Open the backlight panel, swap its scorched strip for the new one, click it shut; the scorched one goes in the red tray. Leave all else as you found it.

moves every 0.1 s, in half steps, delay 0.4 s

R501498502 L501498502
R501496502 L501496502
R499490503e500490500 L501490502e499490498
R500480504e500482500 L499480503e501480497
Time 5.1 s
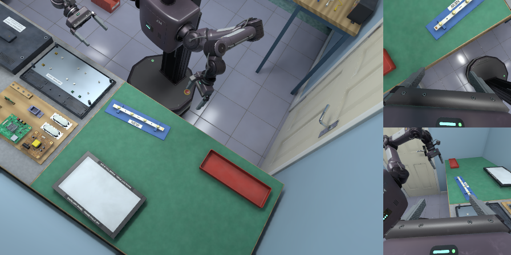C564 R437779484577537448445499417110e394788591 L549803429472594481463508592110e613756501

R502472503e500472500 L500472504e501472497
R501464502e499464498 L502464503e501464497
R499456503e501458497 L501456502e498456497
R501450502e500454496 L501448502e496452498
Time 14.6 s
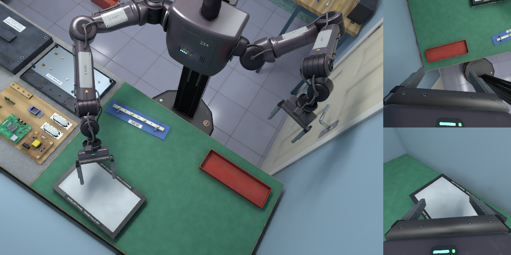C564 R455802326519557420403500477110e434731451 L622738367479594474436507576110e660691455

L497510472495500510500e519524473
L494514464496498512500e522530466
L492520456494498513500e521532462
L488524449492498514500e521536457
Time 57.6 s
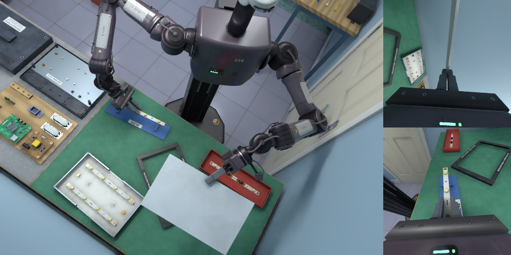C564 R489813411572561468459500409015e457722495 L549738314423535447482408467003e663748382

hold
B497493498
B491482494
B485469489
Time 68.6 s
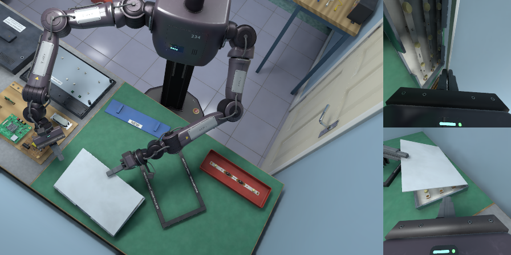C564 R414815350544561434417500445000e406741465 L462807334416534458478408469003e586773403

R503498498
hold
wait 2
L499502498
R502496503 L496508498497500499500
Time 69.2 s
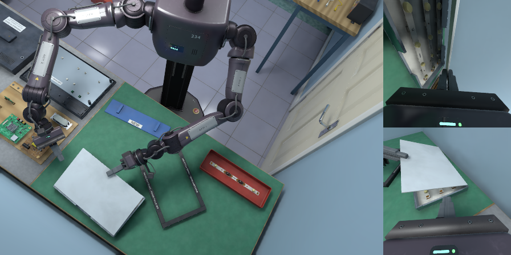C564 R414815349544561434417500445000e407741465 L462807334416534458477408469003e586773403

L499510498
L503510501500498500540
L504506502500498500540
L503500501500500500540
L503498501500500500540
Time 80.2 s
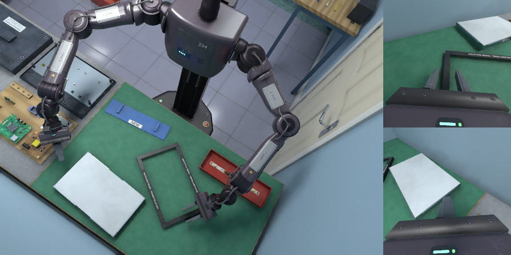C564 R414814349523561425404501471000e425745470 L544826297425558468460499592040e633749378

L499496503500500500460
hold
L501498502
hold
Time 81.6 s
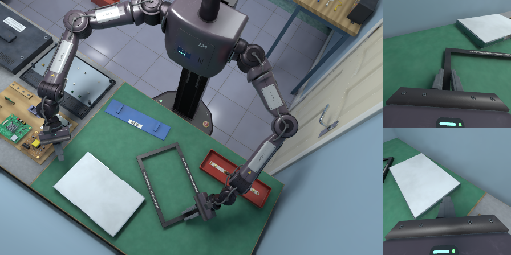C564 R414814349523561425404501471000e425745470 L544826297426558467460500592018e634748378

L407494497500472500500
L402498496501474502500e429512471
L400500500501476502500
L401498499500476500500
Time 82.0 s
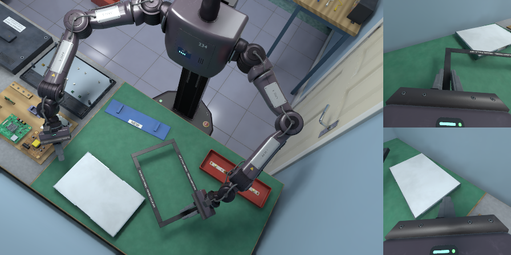C564 R414814349523561424404500471000e425745470 L538814297427558464456500590018e634745378

L402498500500474500500
L404498499500474500500
L408496499500476500500
R503496501500502500500 L417500498500478500500
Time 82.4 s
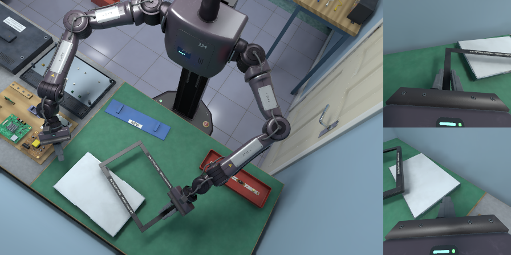C564 R414815349523561425404501471000e425745470 L516814296436558450439500579018e620748372

R515486493497506499500 L442508500498484501500
R526474485496510500500 L469516502499492503500
R538466477495516499500 L492514502501498502500
R542464473492520498500 L503508501
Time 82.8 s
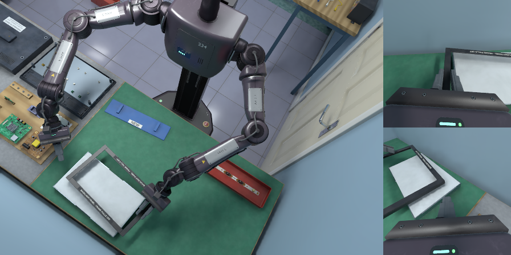C564 R414814349523561424404501472000e424745470 L492814295449559437423501564018e594752369

R533490480 L505504501
R520514490498504501500
R510518497500502500500 L501498502
hold
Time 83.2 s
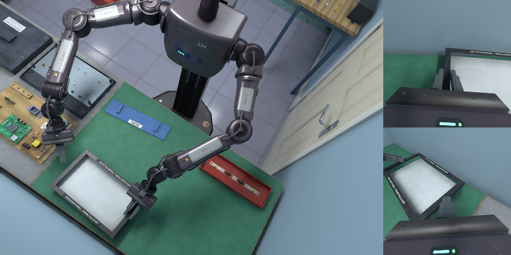C564 R419809345516558420402501481000e424745472 L485817295452558434419501559018e587754370

hold
hold
R504496502
hold
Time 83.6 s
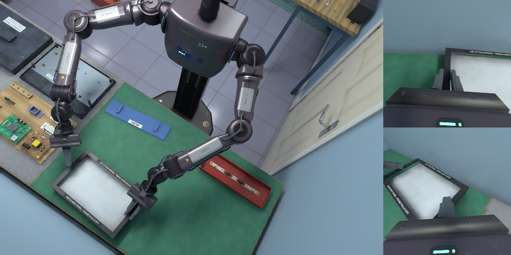C564 R422811342513557419401501485000e425747471 L486818295452558435420501559018e587755371

R504498500 L504498500
R504496500 L505498501
hold
hold
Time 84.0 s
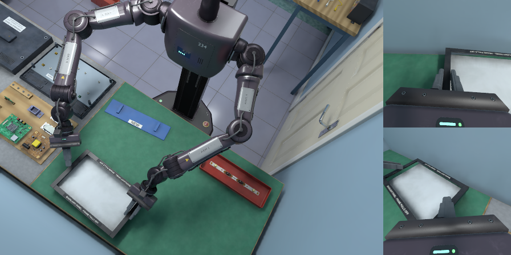C564 R422811342513557419401501485000e425747471 L486818295452558435420501559018e587755371

R504498502
hold
R503510501 L502502503
R503532501 L503510505502500503500
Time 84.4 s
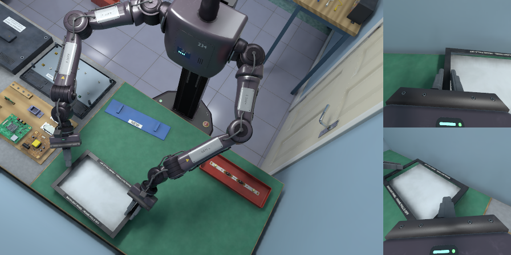C564 R423811342513557419401501485000e425747471 L486818295452558434420501559018e588755370

R504546502 L503518505
R502548503 L504522502
R503538501 L502520503
R503526501 L504514502
R504512502 L504506502
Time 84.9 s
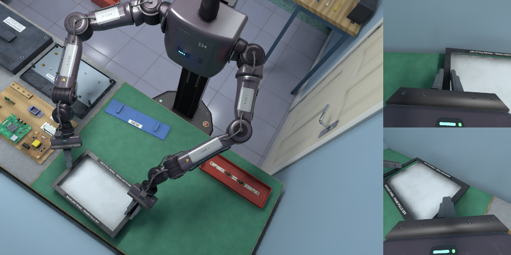C564 R423816342513557419401501485000e425748470 L486820295451558435420499559018e588755371

L504502502
R502502503
hold
hold
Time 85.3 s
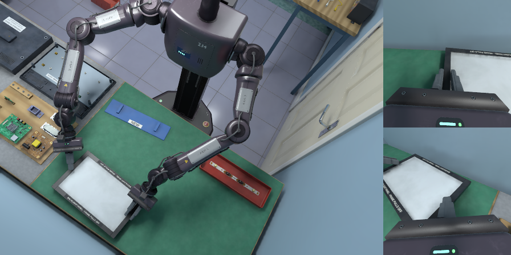C564 R423823342513557419401501485000e427753468 L486824295451558435420499559018e587757372

R503506501 L504506502
R503512501 L504512502
R502516503 L504516502
R502520503 L504520502
R501522502
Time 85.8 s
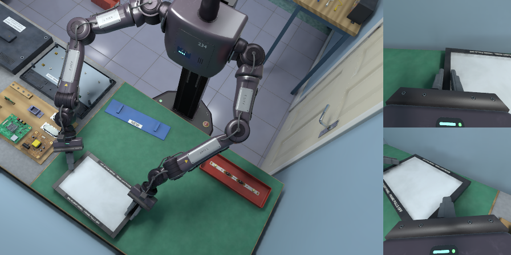C564 R423823342513557419401501485000e427753468 L486824295451558435420499559018e586757372

L504520502
hold
hold
hold
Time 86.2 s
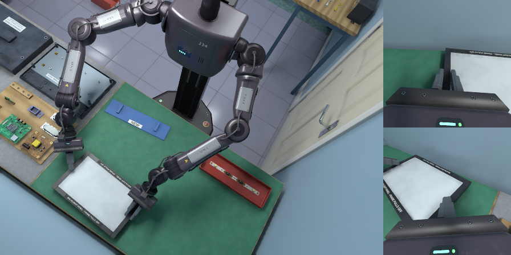C564 R423823342513556418401500485000e427754468 L486824295451557434420499559018e586758372

R503506505 L504508502
R503494505 L504500502
R502484503 L504496502
R502474503 L504494502
R502468503
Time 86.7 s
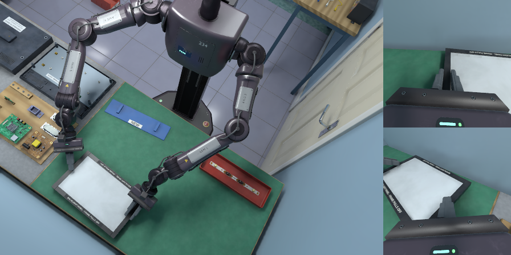C564 R423823342513555418401500485000e428754467 L486824295450557434420499559018e585758372

R504474502
R504484502
hold
hold
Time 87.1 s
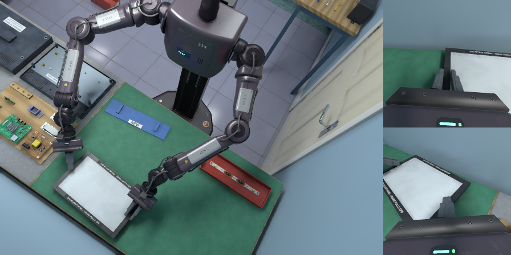C564 R422821342513557419401501485000e426752469 L486824295451558435420499559018e587758372

hold
L504496502
L504498502498500501523
hold
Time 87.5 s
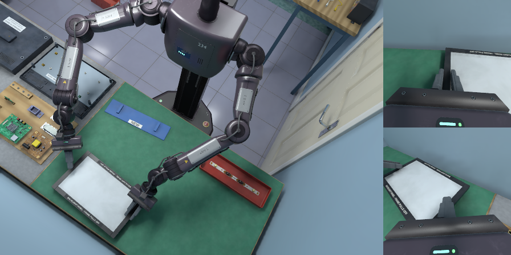C564 R423818342513557419401501485000e426750470 L486824295451558435420499559018e587757372

hold
hold
hold
hold
R501494502 L504496502
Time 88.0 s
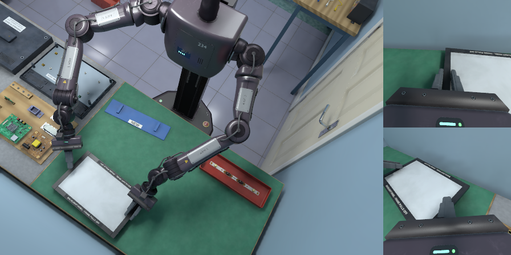C564 R423818342513557419401501485000e426750470 L486824295451558435420499559033e587758372

R501476502 L502476503
R504454507500500500540 L506452506500500500530
R510436532500500500540 L518434526
R513426557500500500540 L533424550
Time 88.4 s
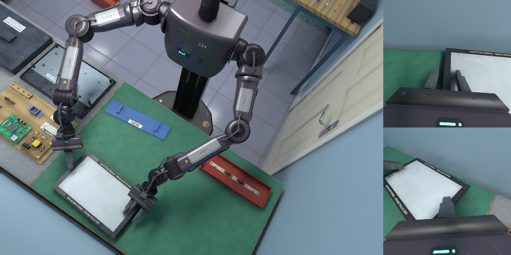C564 R423818342513557419401501485000e426750470 L486824295451558435420499559041e587758372

R517424571500500500540 L540424567
R518430573500500500540 L541430569
R514448559500500500539 L533446555
R510464540 L524462537
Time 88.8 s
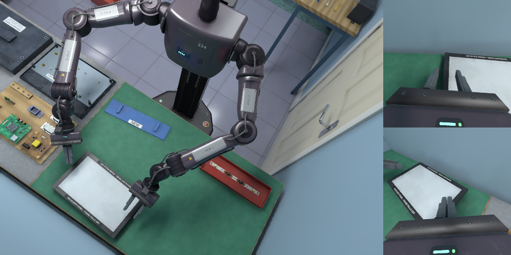C564 R424806348512557419401501485016e423745479 L489811301451558435420499559056e596752369

R505482520 L513484518
hold
R503498501
L502498503
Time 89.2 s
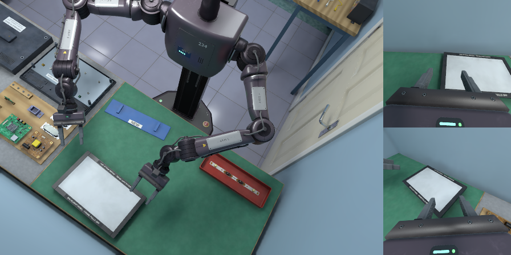C564 R427794361512557419401500486067e421740491 L496799312451558435420499560071e606749369

hold
hold
hold
hold
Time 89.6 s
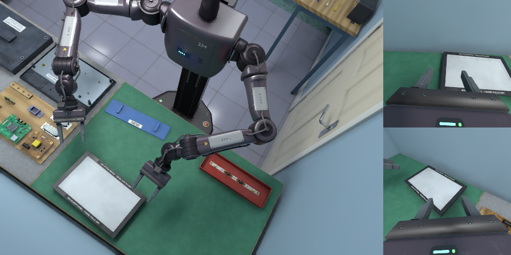C564 R427793362512557419401501485070e421739494 L497799313451558435420499559071e608748369

hold
L503498501
hold
hold
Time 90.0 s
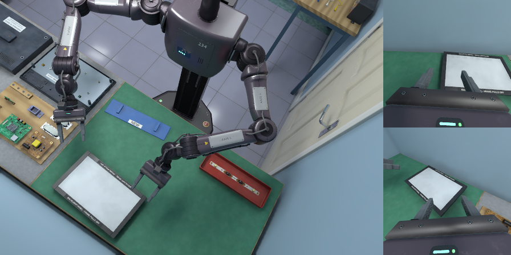C564 R427793362512557419401501485070e421739494 L497798314451558435420499559071e608748369

hold
hold
hold
hold
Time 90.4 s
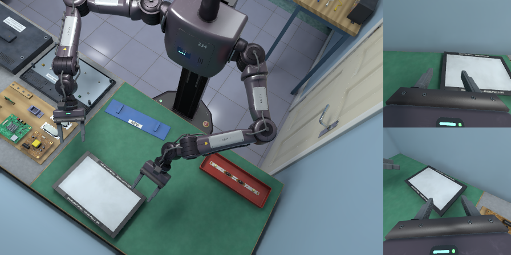C564 R427793362512557419401501485070e421739494 L497798313451558435420499559071e608748369

hold
hold
hold
hold
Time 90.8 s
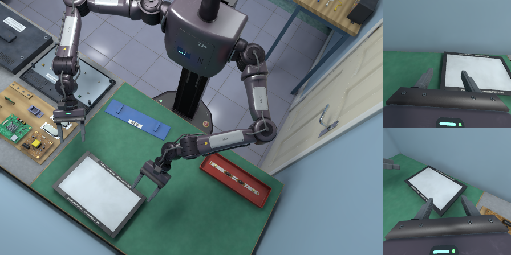C564 R427793362512557419401501485070e421739494 L497798313451558435420499559071e608748369

done
